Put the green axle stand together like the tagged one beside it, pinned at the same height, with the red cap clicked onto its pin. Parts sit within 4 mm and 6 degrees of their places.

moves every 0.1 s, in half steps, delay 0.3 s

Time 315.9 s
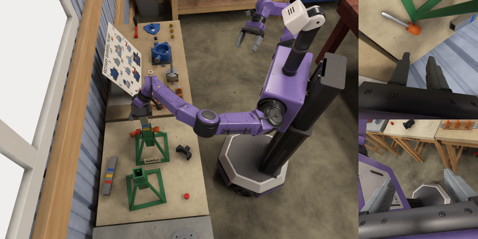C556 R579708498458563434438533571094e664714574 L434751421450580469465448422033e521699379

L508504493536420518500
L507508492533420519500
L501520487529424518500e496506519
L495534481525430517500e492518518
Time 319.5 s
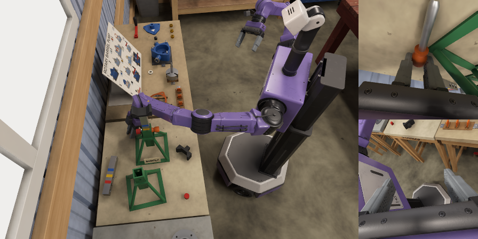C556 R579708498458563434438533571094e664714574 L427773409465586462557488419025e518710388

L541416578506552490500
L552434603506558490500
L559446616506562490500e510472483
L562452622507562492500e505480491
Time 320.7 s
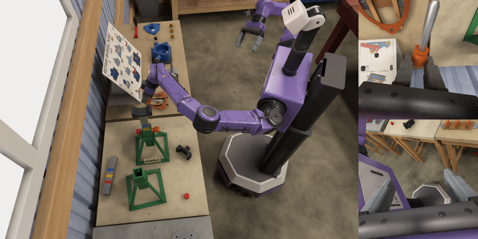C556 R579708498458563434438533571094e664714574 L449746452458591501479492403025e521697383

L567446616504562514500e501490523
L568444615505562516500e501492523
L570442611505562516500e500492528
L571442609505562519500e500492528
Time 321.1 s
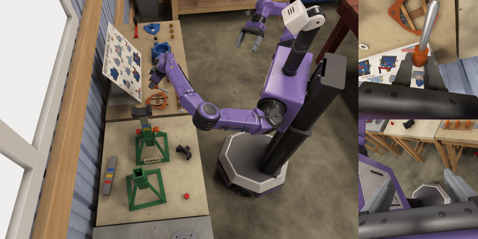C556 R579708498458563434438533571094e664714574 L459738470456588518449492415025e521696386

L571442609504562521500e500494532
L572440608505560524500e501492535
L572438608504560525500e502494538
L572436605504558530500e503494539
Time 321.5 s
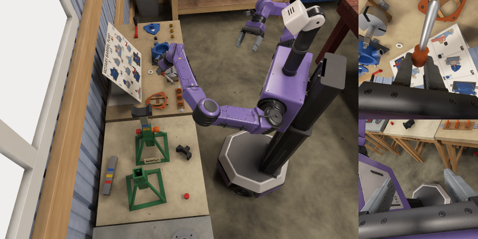C556 R579708498458563434438533571094e664714574 L470729487457584534425487435025e521694390

L573434603505558532500e504494541
L574434601506556533500e504494541
L573432599507556536500e505494540
L572432596506556538500e506496542
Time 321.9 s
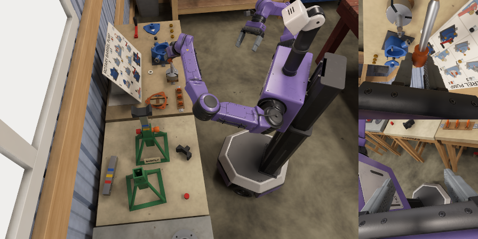C556 R579708498458563434438533571094e664714574 L481720504458577549411476461025e522693396

L571432593507556541500e507496545
L573430590508554543500e507498541
L572430584510552547500e507498536
L570428579510552552500e507500532
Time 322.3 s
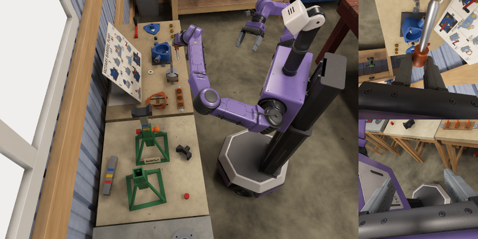C556 R579708498458563434438533571094e664714574 L492710519461567563410459487025e523692403

L570428572511552554500e507500532
L566428562511550557500e505502528
L563426554512548560500
L559428542513546562500
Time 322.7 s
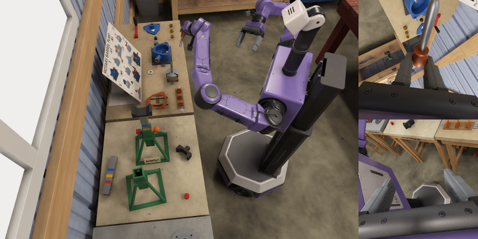C556 R579708498458563434438533571094e664714574 L503699531465554576423437509025e524692409

L557426533514544565500
L553428523515540566500e498506496
L552432518516536564500e496508495
L541446512514528552500
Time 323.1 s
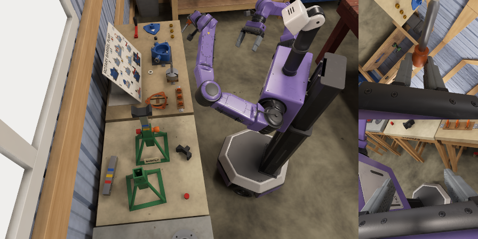C556 R579708498458563434438533571094e664714574 L512688539470539587451415521025e524692411

L530460508511520538500
L518476505508512523500
hold
hold
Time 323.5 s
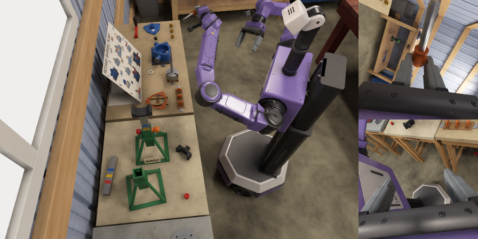C556 R579708498458563434438533571094e664714574 L519679541476524594481404520025e524693410

L500498500
hold
hold
hold
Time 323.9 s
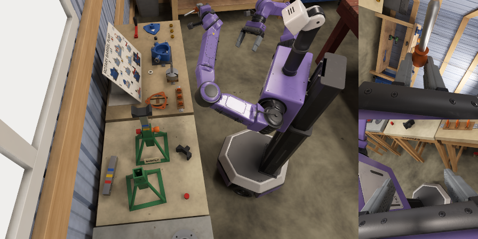C556 R579708498458563434438533571094e664714574 L520677542478521595487403518025e524693410

hold
B500500502
B500500509
B500500520
L499500497 B500500532
B500500542
L498500496 B500500551
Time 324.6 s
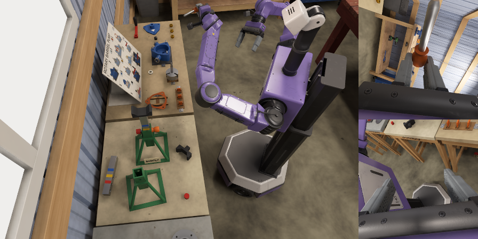C556 R578708497460563433436533569094e661714575 L518677540475521595487403518025e525693408

R499500497 B500500560
L499498497 B500500568
B500500574
R499500497 L498498495 B500500579
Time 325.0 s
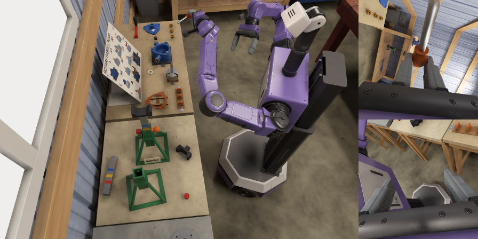C556 R571708490469563429427533560094e642714578 L506677523463521590484403516025e530693394

B500500583
B500500586
B500500587
B500500587
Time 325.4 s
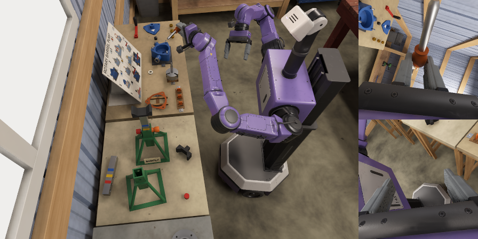C556 R562708475485563424416533543094e613714577 L491677494444521580481403512025e543693373

B500500586
B500500582
B500500577
B500500571
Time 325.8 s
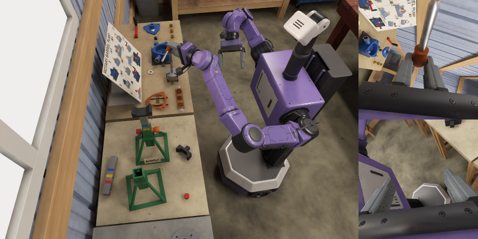C556 R556708458504563422408533522094e581714569 L483677459427521565479403507025e563693354

L501500503 B500500565
B500500556
B500500547
B500500537
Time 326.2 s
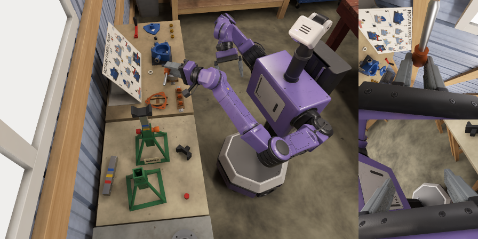C556 R555708442520563425406533502094e556714556 L483677428415521548478403503025e582693342

L501498503498500499500 B500500527
L501498503 B500500515
R501500503 L500498504 B502500507
L500500504 B512500509
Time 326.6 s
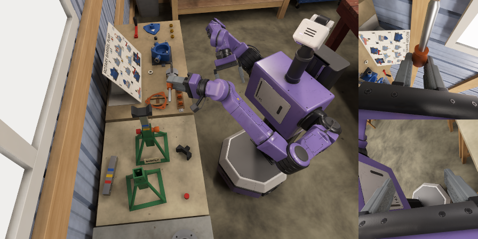C556 R555708434528563428406533492094e544714547 L485677412410521538478403500025e594693337

B528501519
B544501531
B555502539
R493502492 L493506489 B560502542
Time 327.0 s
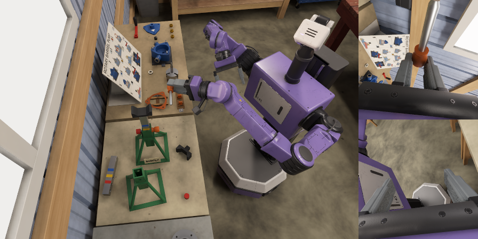C556 R553708430530563428406532489094e537714542 L484676407409521535478403501025e593692334

B559502542
B552502536
B540501529
B524501517
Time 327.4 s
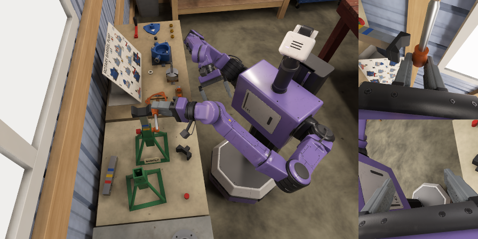C556 R536709410538563432408533480094e514714525 L470678379406522526477403498025e588692322

L505496507
hold
hold
L502498501
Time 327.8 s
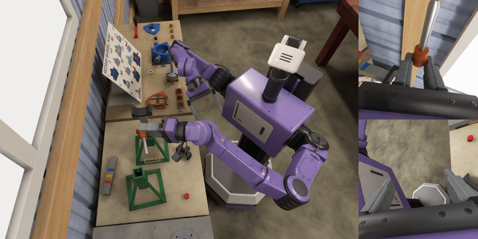C556 R526709395543563435410533473094e493714505 L462678360404522520477403496025e584692309

hold
hold
hold
hold
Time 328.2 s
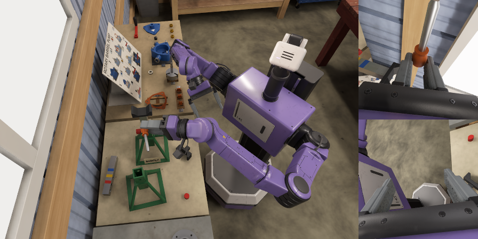C556 R527708396542563435409533473094e494714505 L463678361404521520477403496025e584692310

hold
hold
R498500499505506496468
R496494500509514489500
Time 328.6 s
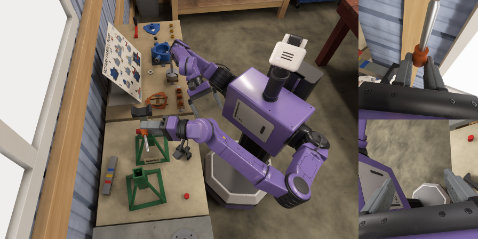C556 R527708396542563435409533473094e494714505 L463677361404521520477403496025e584692310

R483468497518526480500
R465440494522536473500
R449410489528544467500
R438394488529548466500
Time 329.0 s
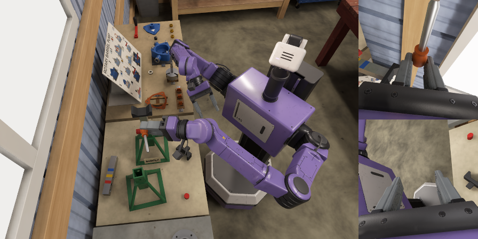C556 R526707396541563435410538479062e493713505 L463677361404521520477403496025e584692310

R433384488530550464500
R432380487529552466500
R427382486527552465500
R424386484527554465500
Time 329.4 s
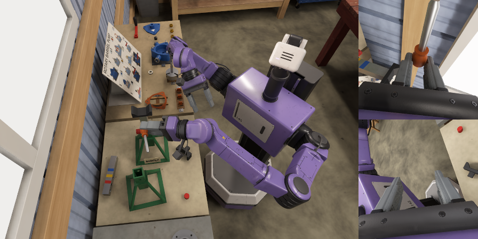C556 R519695395538566435415552504062e491706501 L463677361404521520477403496025e584692310

R418396483525554464500
R413408483526556462500
R407420482526558462500
R401432483526562462500
